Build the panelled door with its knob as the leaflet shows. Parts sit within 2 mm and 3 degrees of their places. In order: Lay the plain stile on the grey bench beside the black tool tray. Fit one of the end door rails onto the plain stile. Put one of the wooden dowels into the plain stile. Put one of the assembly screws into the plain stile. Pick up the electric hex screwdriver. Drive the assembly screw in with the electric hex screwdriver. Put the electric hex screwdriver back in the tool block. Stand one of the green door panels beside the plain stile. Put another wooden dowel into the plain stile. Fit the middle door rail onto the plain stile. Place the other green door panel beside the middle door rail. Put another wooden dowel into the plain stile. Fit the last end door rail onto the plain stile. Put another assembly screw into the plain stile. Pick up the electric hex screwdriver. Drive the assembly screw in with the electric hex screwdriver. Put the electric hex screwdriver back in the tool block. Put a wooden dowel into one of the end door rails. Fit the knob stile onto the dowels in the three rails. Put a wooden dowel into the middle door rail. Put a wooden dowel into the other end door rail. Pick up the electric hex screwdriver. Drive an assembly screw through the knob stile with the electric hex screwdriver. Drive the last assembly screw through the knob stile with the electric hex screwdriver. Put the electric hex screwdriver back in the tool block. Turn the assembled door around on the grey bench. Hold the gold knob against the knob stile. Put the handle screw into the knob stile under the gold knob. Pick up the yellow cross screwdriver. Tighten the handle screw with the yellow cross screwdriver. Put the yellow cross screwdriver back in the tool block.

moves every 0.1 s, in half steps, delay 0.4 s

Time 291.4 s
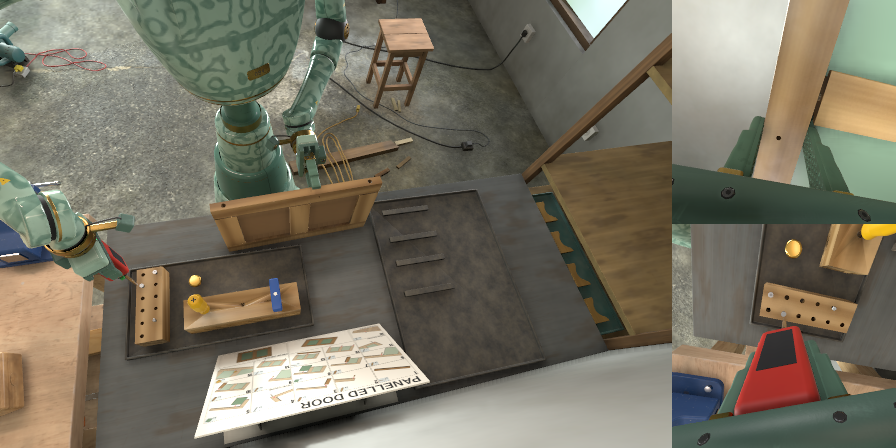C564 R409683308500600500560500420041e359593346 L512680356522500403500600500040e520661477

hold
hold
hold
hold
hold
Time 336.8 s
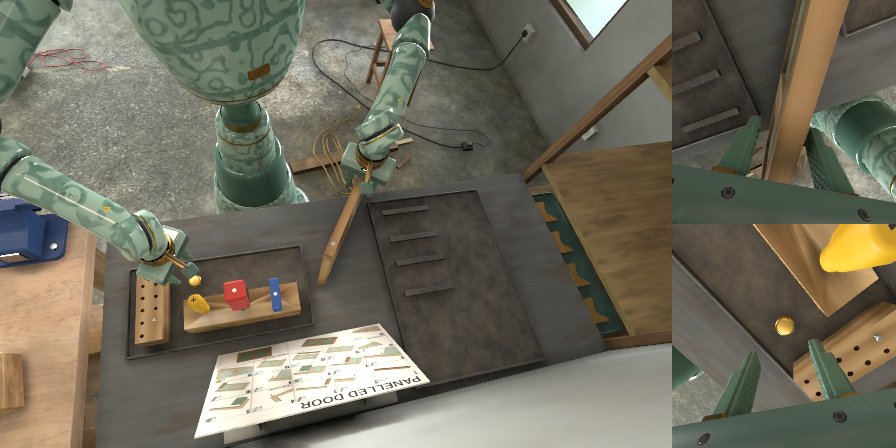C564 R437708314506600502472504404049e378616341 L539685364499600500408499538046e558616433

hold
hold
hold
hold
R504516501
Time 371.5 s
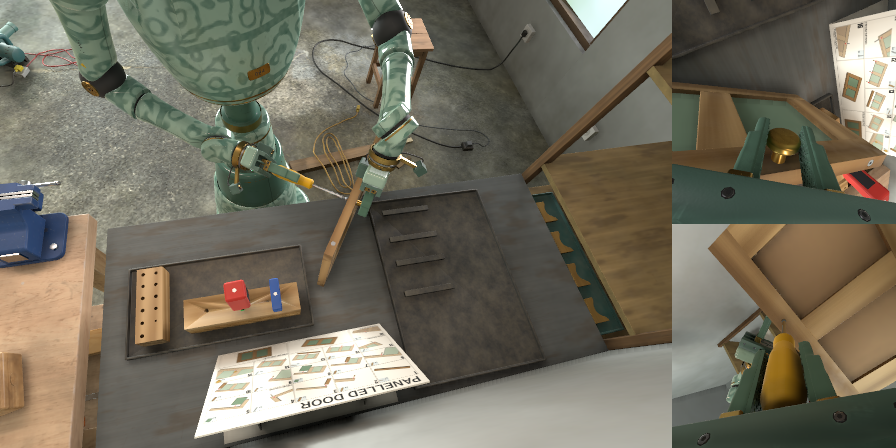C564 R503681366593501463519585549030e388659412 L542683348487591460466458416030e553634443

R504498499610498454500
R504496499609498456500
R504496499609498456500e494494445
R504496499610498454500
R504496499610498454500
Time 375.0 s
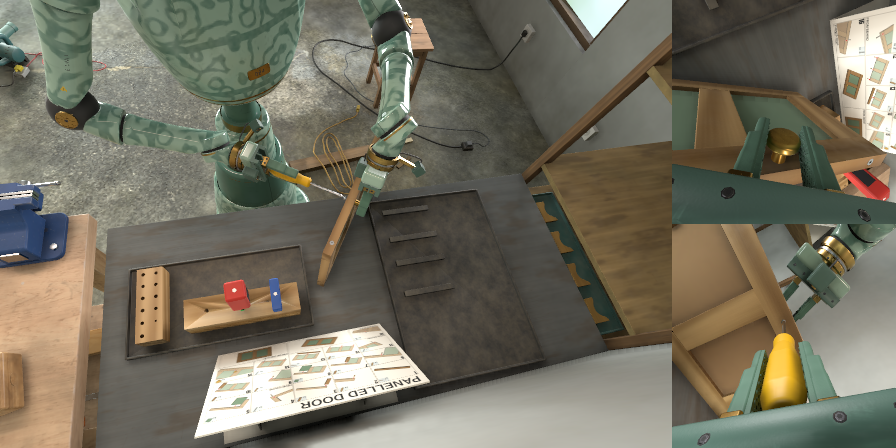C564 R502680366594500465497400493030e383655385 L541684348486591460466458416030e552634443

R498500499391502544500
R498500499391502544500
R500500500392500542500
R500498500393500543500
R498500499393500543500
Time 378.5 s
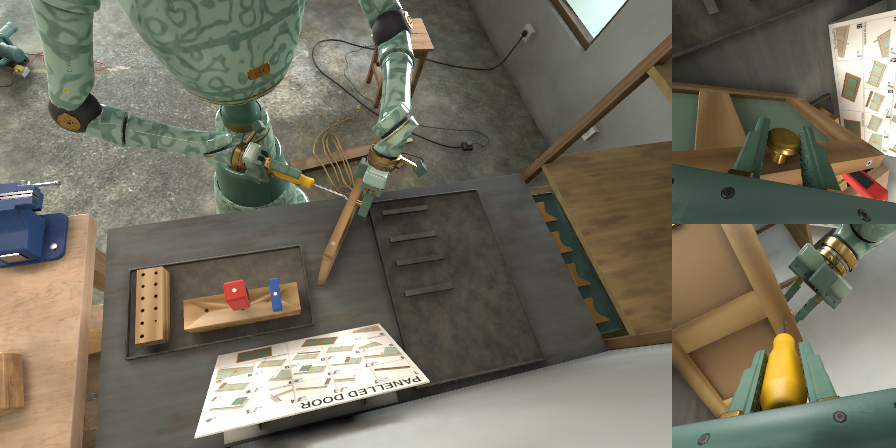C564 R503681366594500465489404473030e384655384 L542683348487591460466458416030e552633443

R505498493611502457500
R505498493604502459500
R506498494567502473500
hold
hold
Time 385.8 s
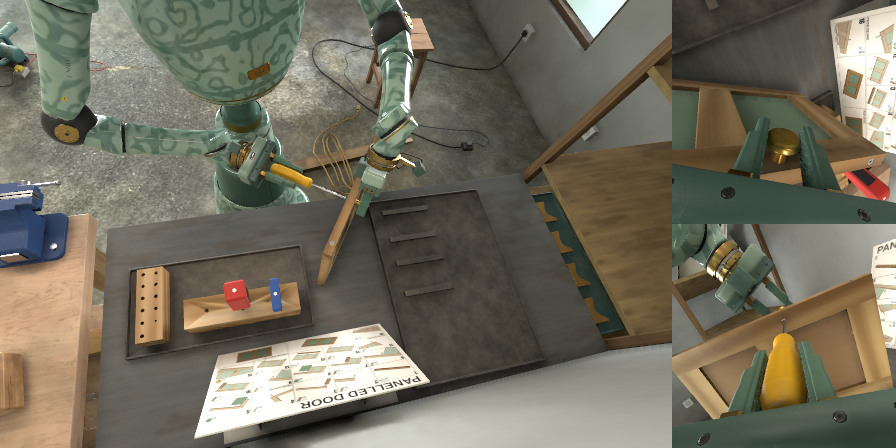C564 R502680366593500463463509408030e386651373 L541683348486591461465458416030e552634443

R498500499391500544500
R498500499391500544500
R500500500391500544500
R499500502392502542500
R497498501392502542500
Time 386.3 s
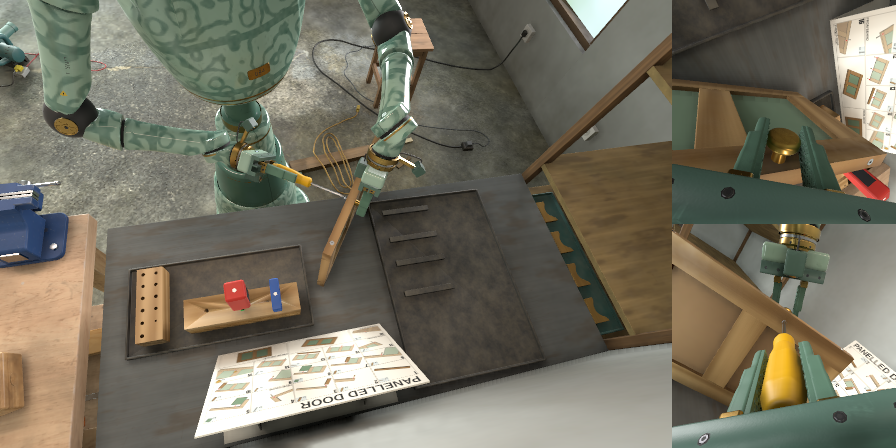C564 R502680366593499464478418447030e384653380 L541684348486591460466458416030e552634443

R498498499391500544500
R500500500391500544500
R500502500392502542500
R498500499393502543500
R498500499393502544500
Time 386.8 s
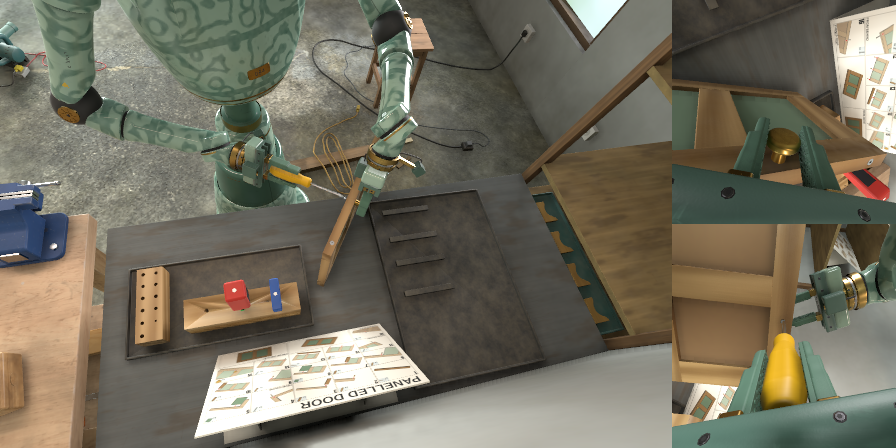C564 R502681366594500465515410541030e382656391 L541684348486591460466458416030e552634443

R497498501391500544500
R499498502392500542500
R500498500393500543500
R500500500392500542500
R500500500392500542500
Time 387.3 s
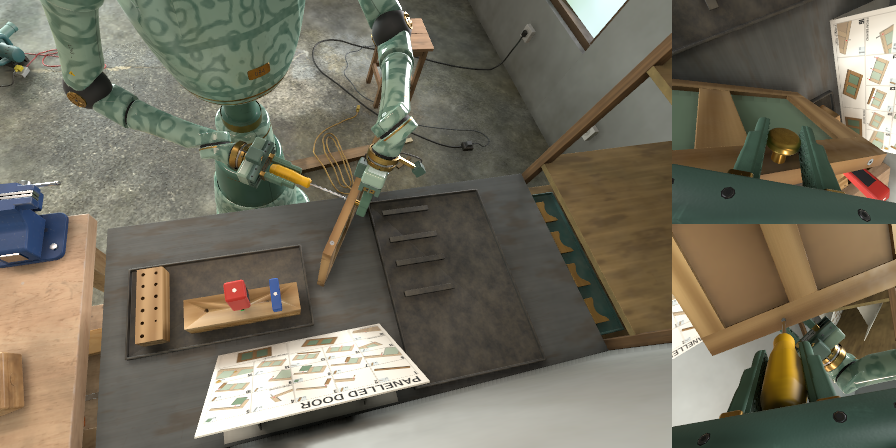C564 R502681366593501464536496593030e384658404 L541684348486591460466458416030e552634443

R500498500399500540500
R498498499436502526500
hold
R499500502497500501500
hold
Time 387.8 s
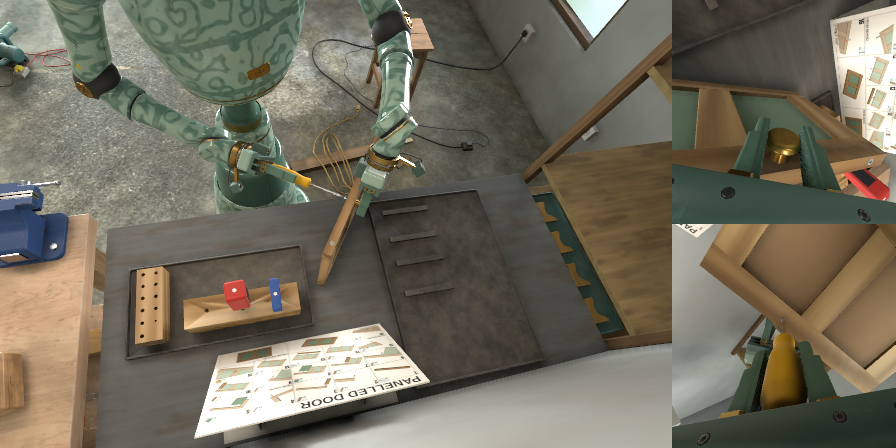C564 R502681366593501463518586548030e386658411 L541684348486591460466458416030e552634443

hold
R510498497
R517498493508500496500
R513498494545500482500
R508498496584500466500
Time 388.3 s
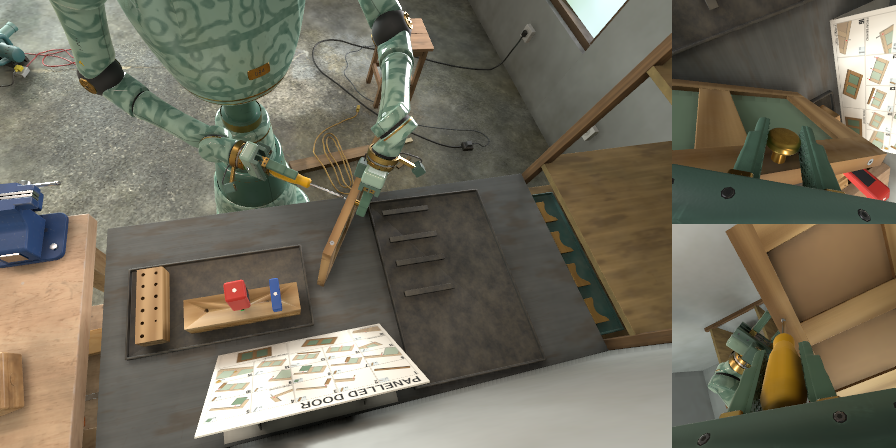C564 R502681366593501463508597521030e387658414 L541684348486591460466458416030e552634443

R504498499604500459500
R504498499609500456500
R504498499612500455500
R504498499612500455500e491498459
R504498499609498456500
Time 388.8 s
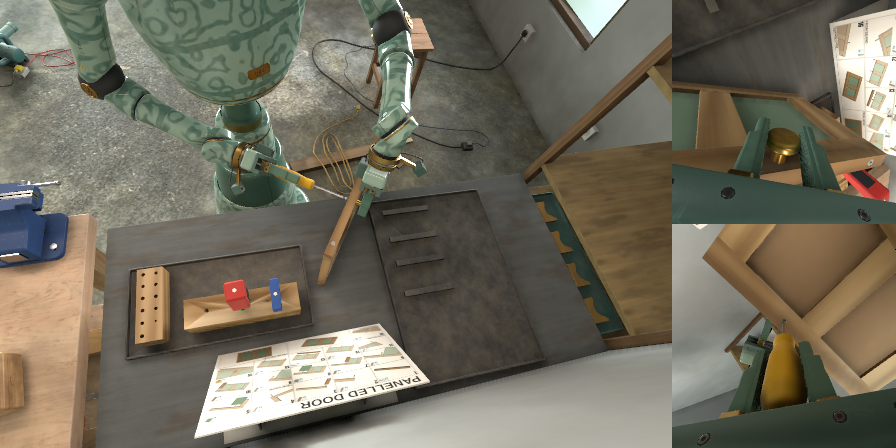C564 R503681365593501463522579557030e388659411 L541684348487591460466458416030e552634443

R504496499609498456500
R504496499612498455500
R504496499612500455500
R504496499610498454500
R504496499609498456500
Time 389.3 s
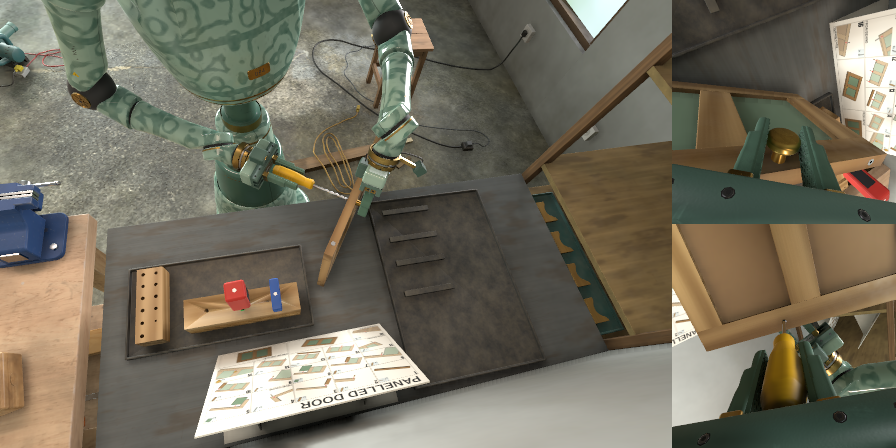C564 R503681365593501464535484592030e385658403 L541684348487591460466458416030e552634443

R504496499609498456500
R504496499610498454500
R504496499610498454500
R504496499612498455500
R504496499612498455500
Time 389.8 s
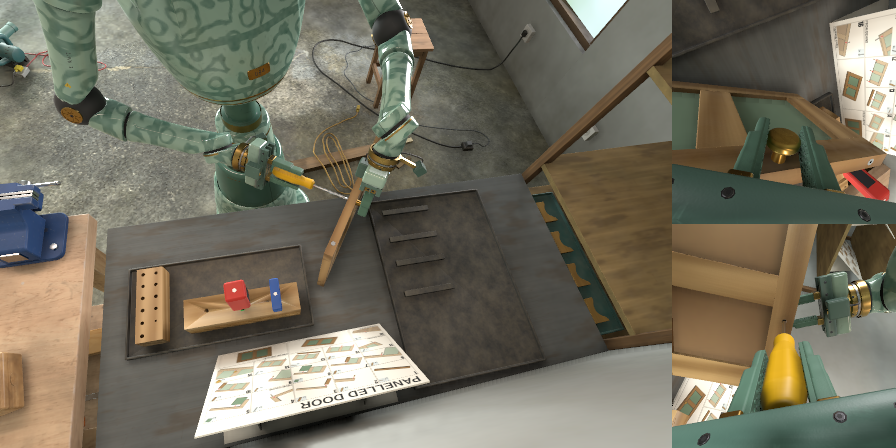C564 R503681365594501465512406531030e384656390 L541683348487591460466458416030e553633443

R504496499610498454500
R505496498610498454500
R505496498610498454500
R505496498610498454500
R504496499604500459500
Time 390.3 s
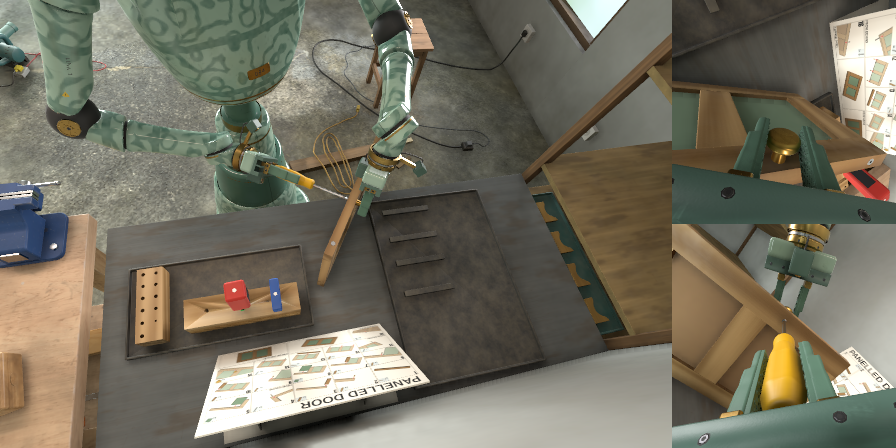C564 R503681365593499464473433431030e386653377 L541683348487591460465458416030e553633443

R504494499567500473500
hold
hold
hold
R495496502
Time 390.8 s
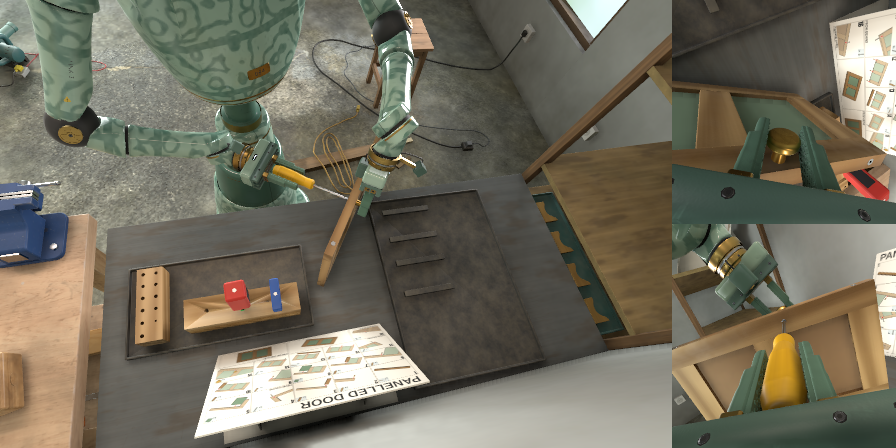C564 R503681365593499463463518409030e388652372 L541683348487591460466458416030e553633443

R487496506494498500500
R489498507457498514500
R494498504415500531500
R499500502394502541500
R499500502392502542500
R499500502393500543500
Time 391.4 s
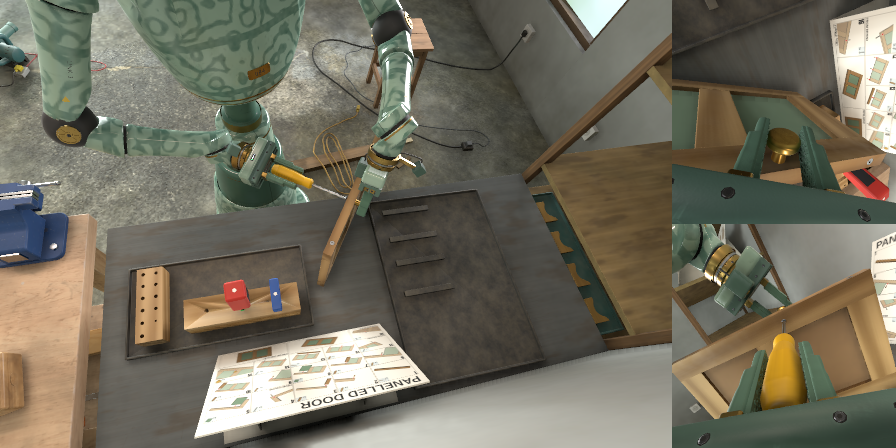C564 R502681365593499463464521409030e387651372 L541683348486591461466458416030e552634443

R499500502391500544500
R499498502391500544500
R497498501392502542500
R500500500392502542500
R500502500391500544500
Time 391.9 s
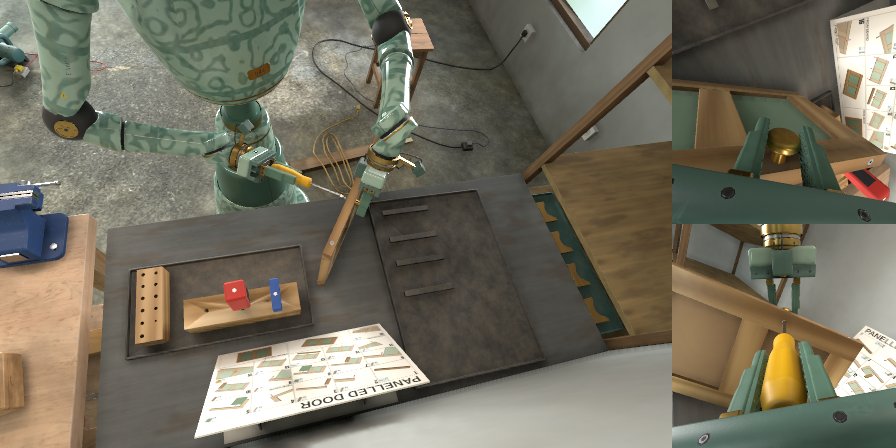C564 R502681366594498465473433431030e385653377 L541684348486591460466458416030e552634443

R500500500391500544500
R497500501391500544500
R497500501392502542500
R497500501392502542500
R498500499391502544500
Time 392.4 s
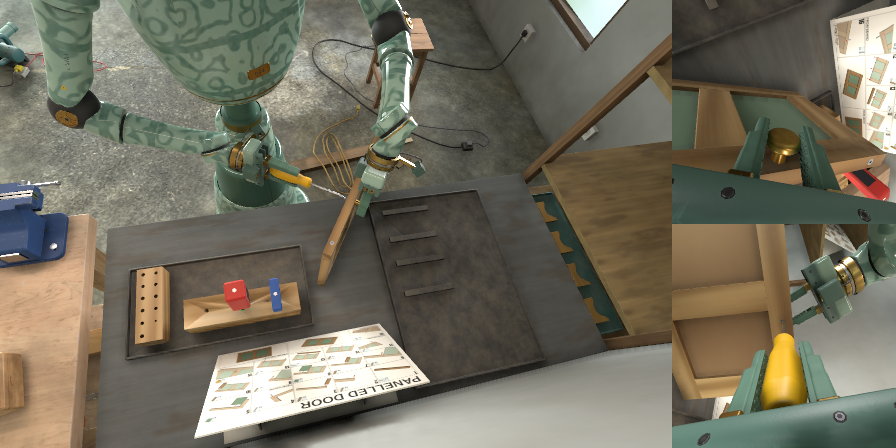C564 R502681366594500466508403522030e383655387 L541684348486591460466458416030e552634443

R500500500391502544500
R500500500392500542500
R500498500393500543500
R498498499393500543500
R498498499392502542500
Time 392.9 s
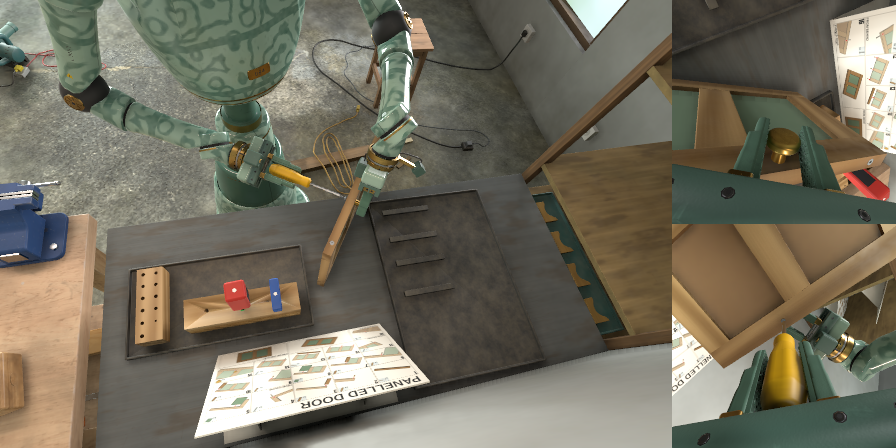C564 R501681366594501465535475590030e383657401 L541684348486591460466458416030e552634443

R499500502392500542500
R499498502399500540500
R499498502436500526500
R499498502476500508500
hold
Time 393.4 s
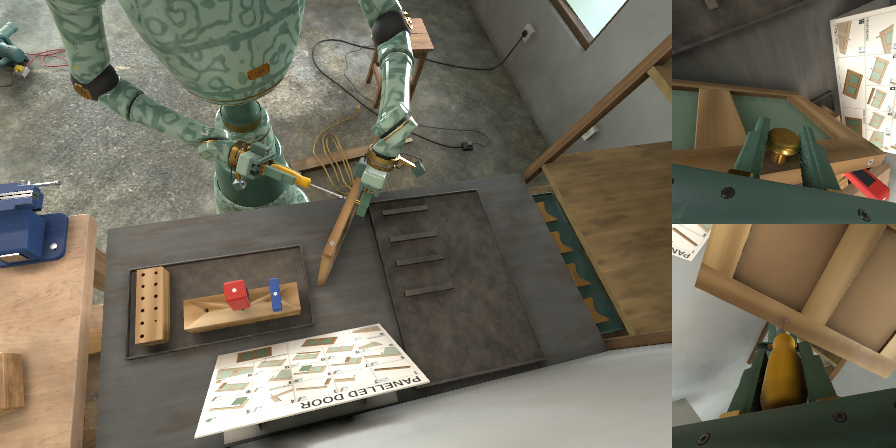C564 R501681366593501463525573564030e386658410 L541684348486591460466458416030e552634443

R500500500500500500500
R503500499
R510498497
R515498493508500496500
R513500494545500482500
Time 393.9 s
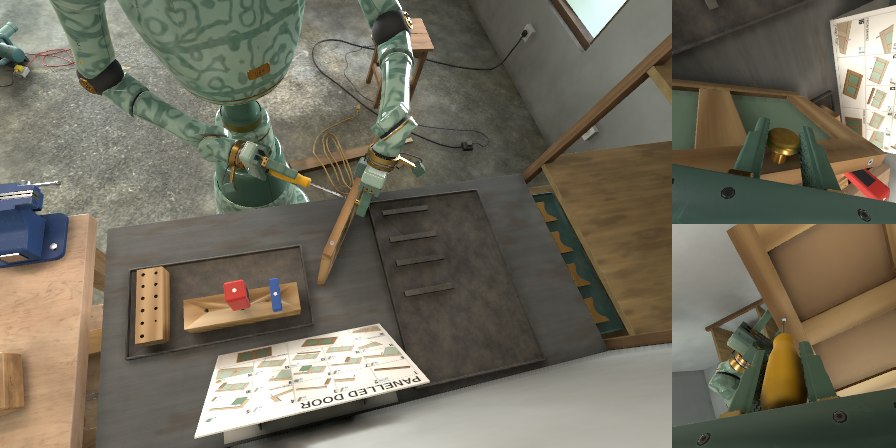C564 R501681366593500463508597521030e387658414 L541684348486591460466458416030e552634443

R507498498584500466500
R504498499604500459500
R504498499609500456500
R504498499612500455500e492500463
R504498499612500455500
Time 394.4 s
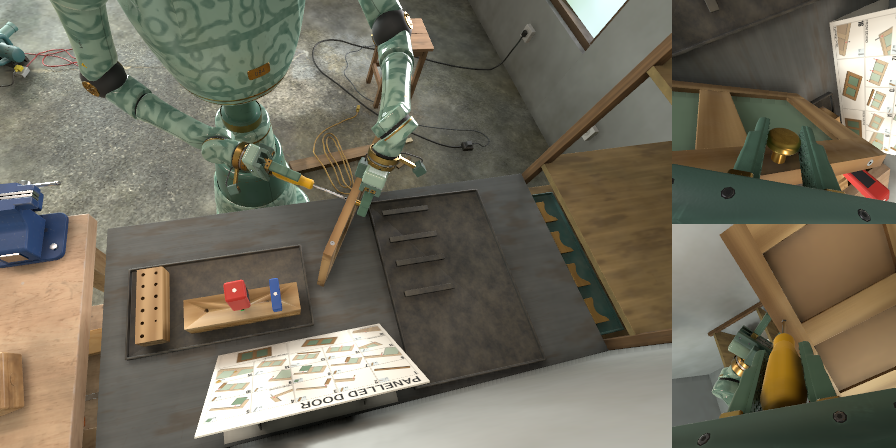C564 R503681365593501463513593533030e388659412 L541684348487591460466458416030e552634443

R504498499609498456500
R503496499609498456500
R504496499612498455500
R504496499612500455500
R504496499612500455500
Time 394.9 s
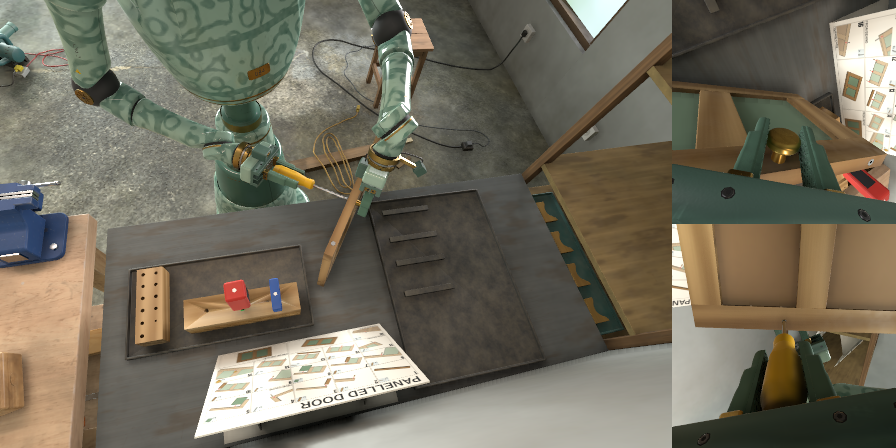C564 R504681365593502463536516592030e386659405 L541684348487591460466458416030e552634443

R504496499609498456500
R504496499610498454500
R504496499610500454500
R504496499610498454500
R505496498610498454500
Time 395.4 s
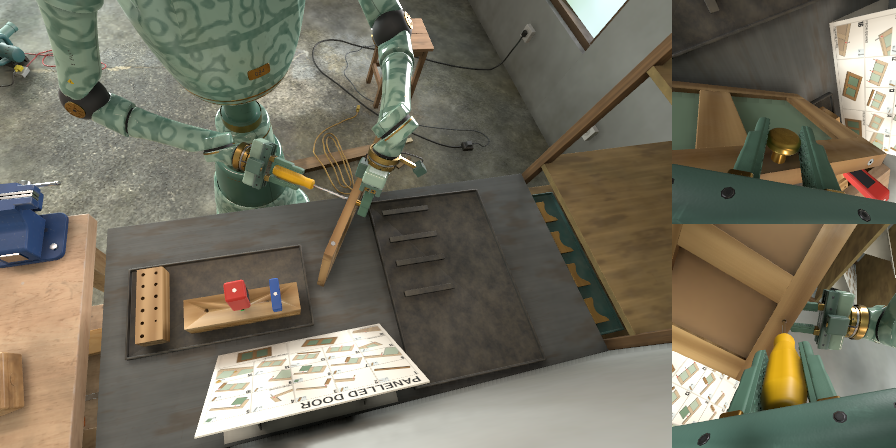C564 R504681365594501465522421557030e384657394 L541683348487591460466458416030e553634443

R505496498610498454500
R505496498612498455500
R504496499610498454500
R504496499610500454500
R504496499610500454500
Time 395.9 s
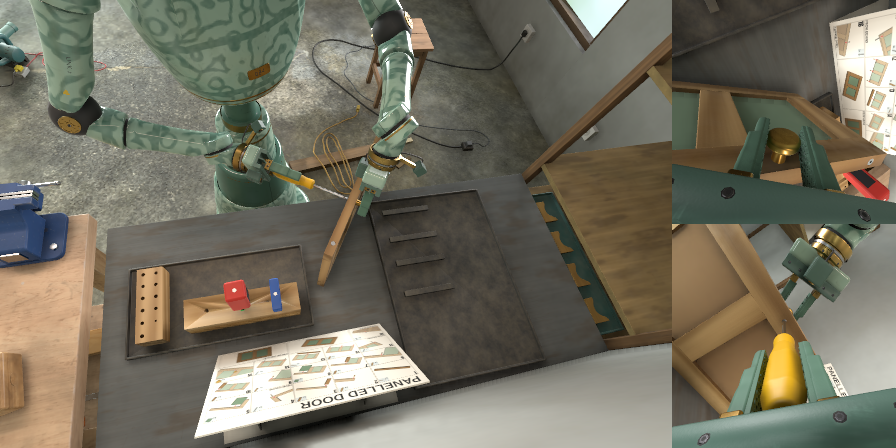C564 R504681365594499465485408463030e385654380 L541683348487591460466458416030e553634443

R503496497604498459500
R503496497567498473500
hold
hold
R504498499501500498500
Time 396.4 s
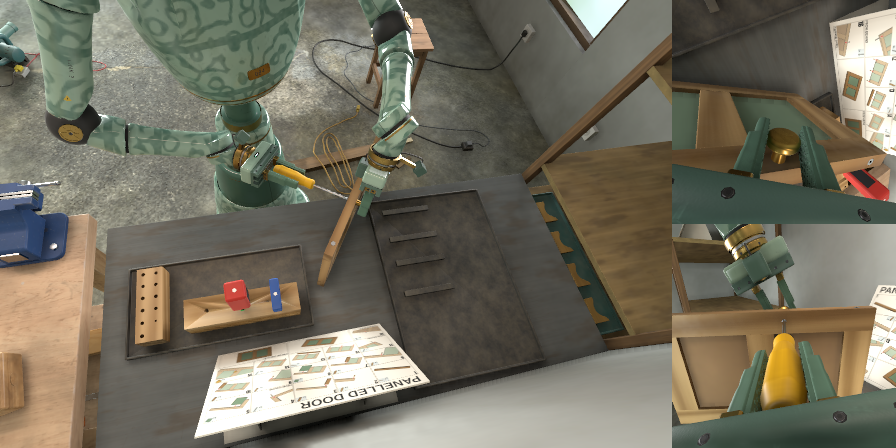C564 R503681365593499463463491408030e388652374 L541683348487591460466458416030e553634443

hold
hold
R495496502
R487496506493500502500
R489498507456500516500
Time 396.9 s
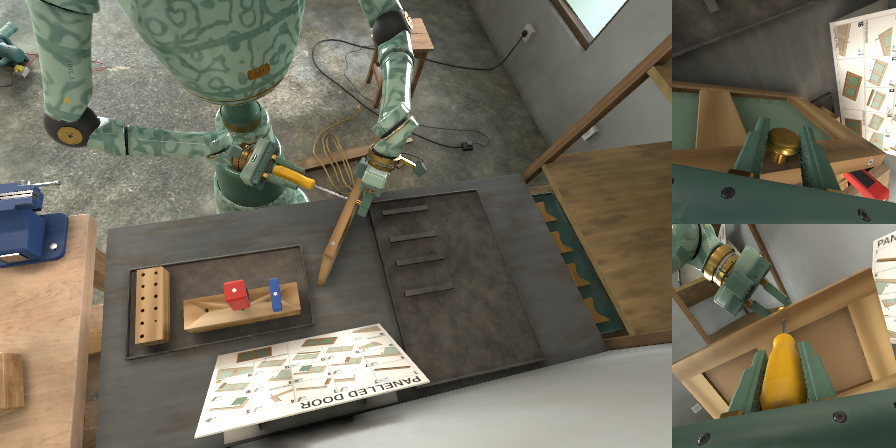C564 R503681365593499463464523409030e388651371 L541683348487591460466458416030e553634443

R494498504415500531500
R499498502394500541500
R499498502392500542500
R499500502391500544500
R497500501392502542500
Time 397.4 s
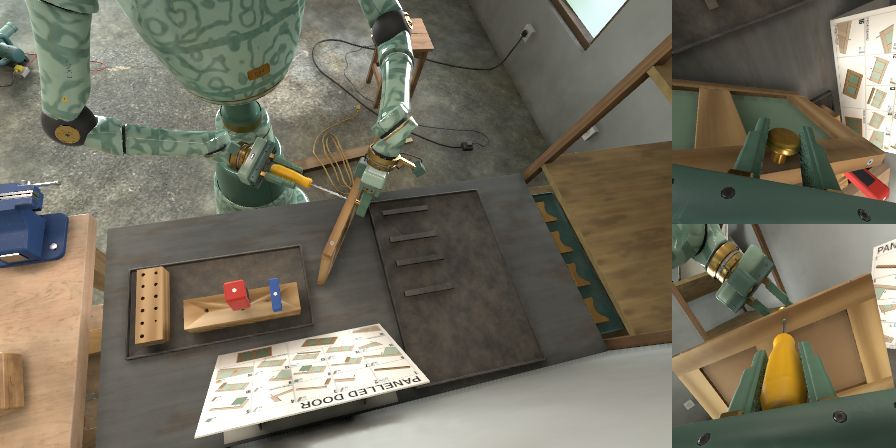C564 R502680366593499463463509407030e386651372 L540684348486591461466458416030e552634443

R499500502392502542500
R499500502391500544500
R500500500391500544500
R498500499392500542500
R498500499392502542500e496510545
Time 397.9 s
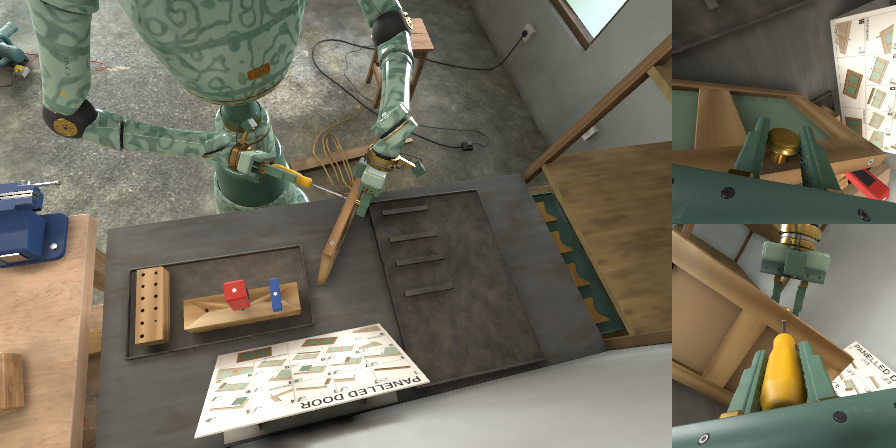C564 R502680366594498465479418447030e384653379 L541684348486591461466458416030e552634443

R497500501391502544500
R499500502391502544500
R499500502391500544500
R500500500393500544500
R498500499393502543500
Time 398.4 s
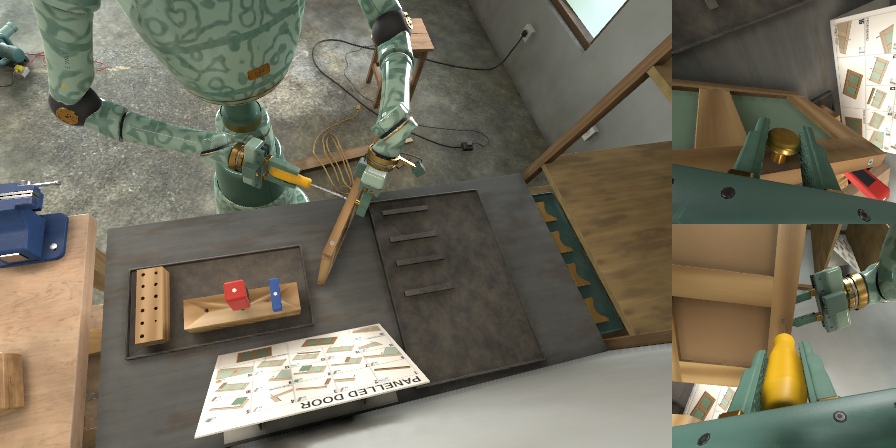C564 R502681366594500466515410541030e382656390 L541684348486591460466458416030e552634443

R498498499392502542500
R500498500392500542500
R500498500392500542500
R498500499391500544500
R499498502393500544500
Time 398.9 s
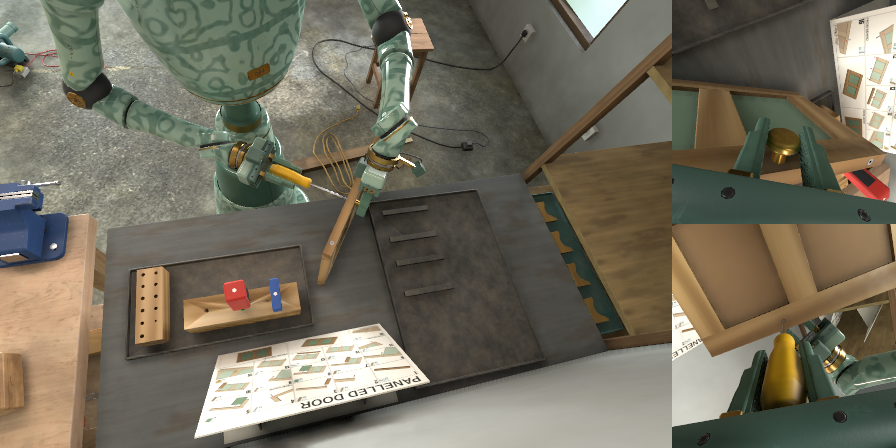C564 R502681366593502464536496593030e384658403 L541684348486591460466458416030e552634443

R499498502400500541500
R499498502436500524500
R499498502476500508500
hold
hold
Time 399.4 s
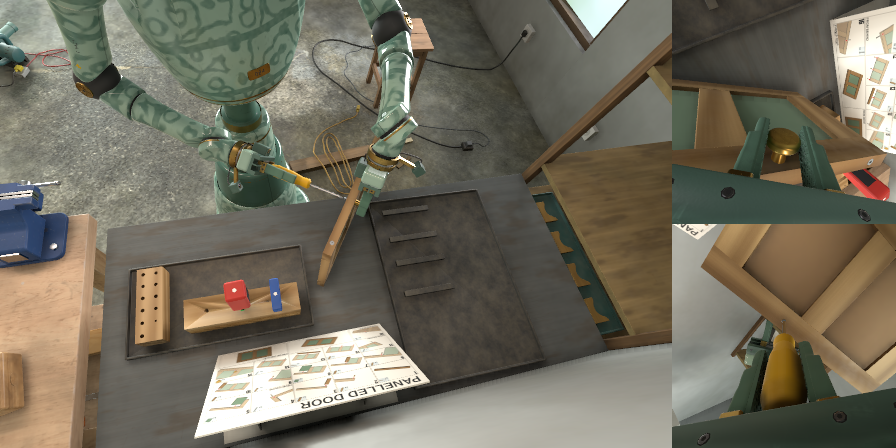C564 R502681366593502463518586548030e386658412 L541684348486591460466458416030e552634443

R510500497
R517500493506500496500
R513500494543500481500
R505498498584500466500
R503498499606500459500
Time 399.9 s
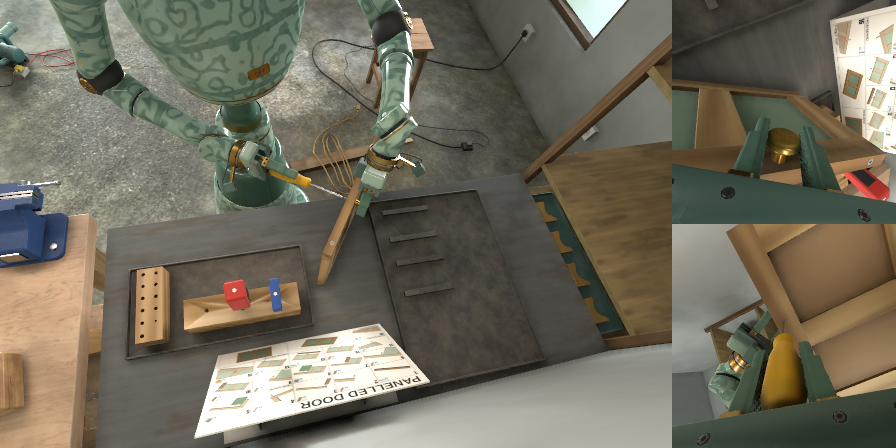C564 R501680366593501462508597522030e387658414 L541684348486591460466458416030e552634443

R503498499609500456500
R504498499610500454500e491498461
R504498499610500454500
R503498499612498455500
R503498499609498456500
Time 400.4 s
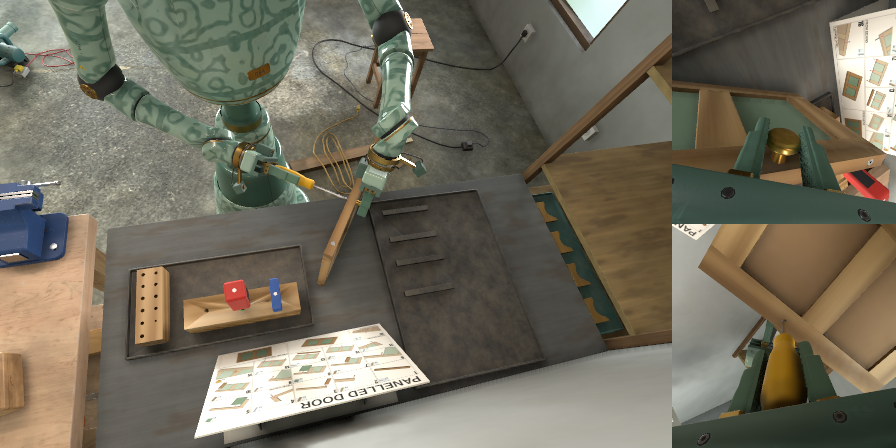C564 R504681365593501463525572565030e388659410 L541684348487591460466458416030e553634443

R504498499609498456500
R504496499612500455500
R504496499612500455500
R504496499610498454500
R503496499610498454500
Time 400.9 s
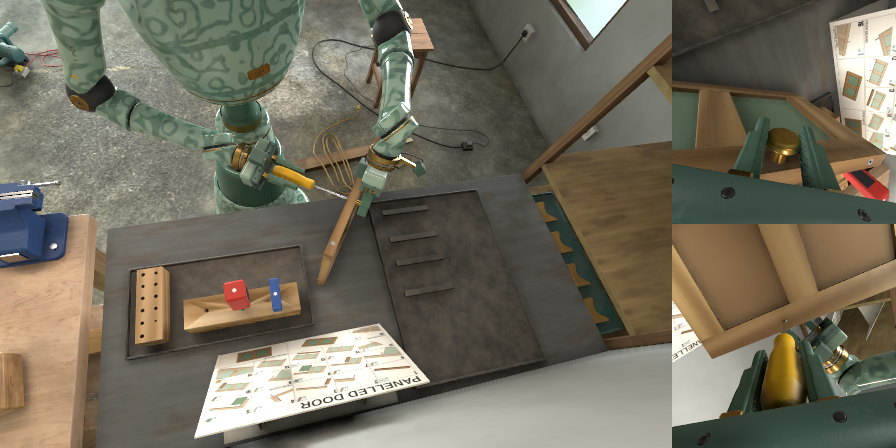C564 R504681365593501464535474590030e385658400 L541683348487591460466458416030e553634443

R503496499610498454500
R504496499609498456500
R504496499609498456500
R504496499612500455500
R503498499610500454500
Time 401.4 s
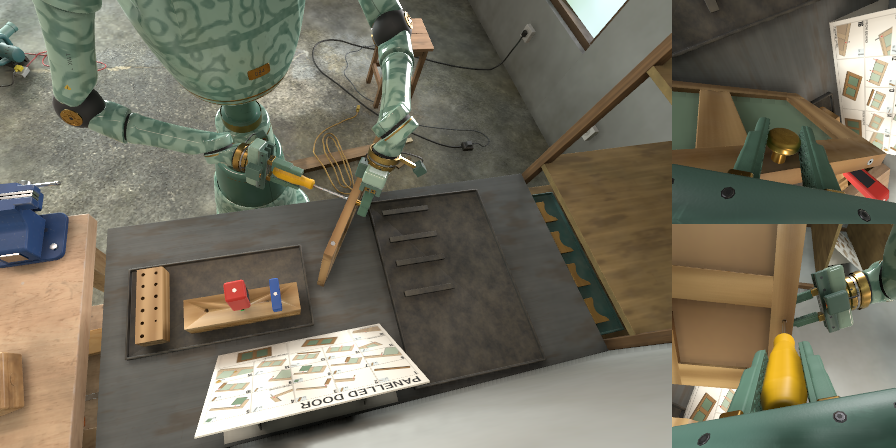C564 R504681365594500465508403521030e384656387 L541683348487591460466458416030e553634443

R503498497610498454500
R503498497610498454500
R504496499611500457500
R504496499604500459500
R503498499565500472500
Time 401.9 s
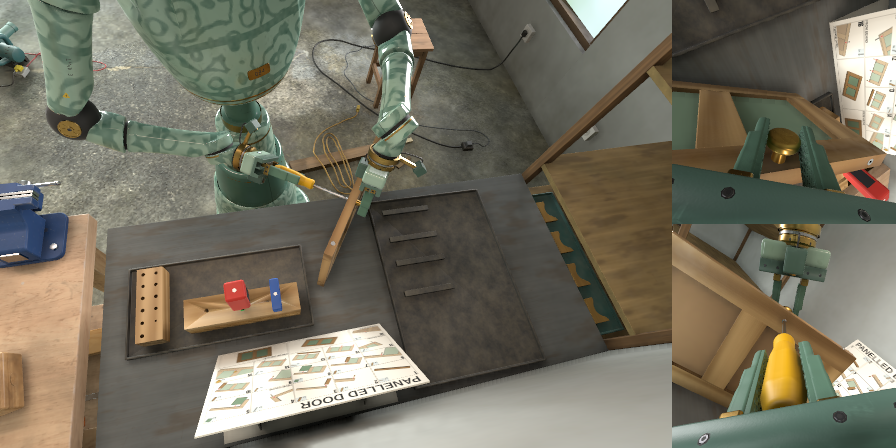C564 R503681365593499464472433431030e386653377 L541683348487591460466458416030e553634443

R503498499526498488500
hold
hold
R494498504
R487498506493500502500
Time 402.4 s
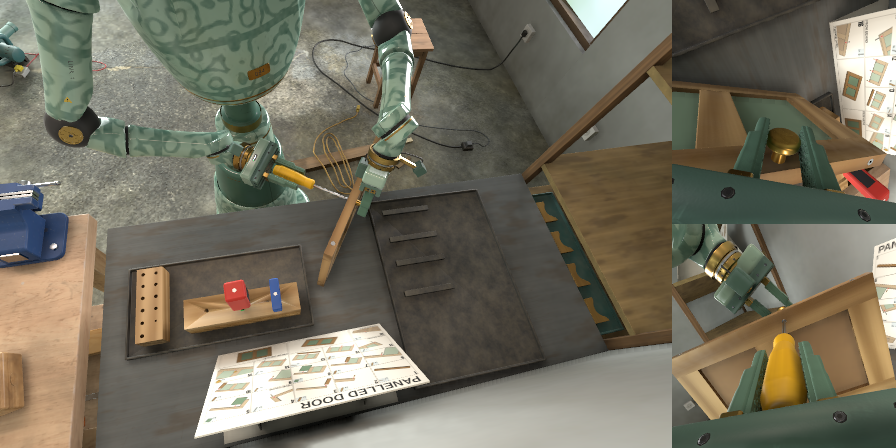C564 R503681365593499463464520409030e388652372 L541683348487591460466458416030e553634443

R487498506456500516500
R494498504414500533500
R499498502394500541500
R499500502392500542500 L500500500
R499500502392500542500
